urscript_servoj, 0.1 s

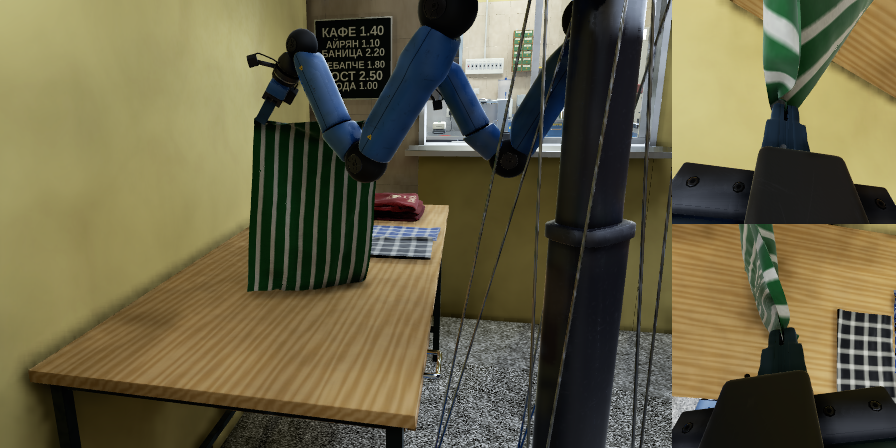R joints -43 20 131 2 -109 -19, 434 127 1265, 46 47 -75, 84 -50 21, 2. L joints 22 26 126 0 -112 -145, 564 405 1284, 60 23 -76, -70 60 -38, 2. Torso joints 836. Base. Camera -772 978 1359, 84 -49 -25, -51 -86 -2
servoj([-0.7565, 0.3471, 2.2888, 0.0283, -1.9102, -0.3389]) # right
rq_move(248) # right
servoj([0.3773, 0.4566, 2.1960, 0.0077, -1.9482, -2.5287]) # left
rq_move(250) # left
set_torso([0.836])
set_base([0.000, 0.000, 0.0000])

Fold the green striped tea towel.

servoj([-0.7982, 0.3535, 2.3448, 0.0394, -1.9247, -0.1728]) # right
rq_move(255) # right
servoj([0.3561, 0.5013, 2.1854, 0.0013, -1.9442, -2.6012]) # left
rq_move(253) # left
set_base([0.000, 0.000, -0.0003])
